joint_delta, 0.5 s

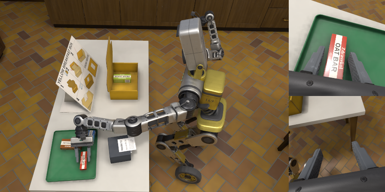R joints -37 46 104 125 -67 110 -17, 193 -455 175, 70 25 -67, 34 -94 0, 60. L joints 89 42 -102 42 -128 100 111, 509 580 25, -28 71 -64, 93 37 0, 49. Torso joints 234. Base. Camera 45 1075 1287, 17 -62 -77, -96 -29 2

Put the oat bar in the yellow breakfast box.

L496500501500501496503471
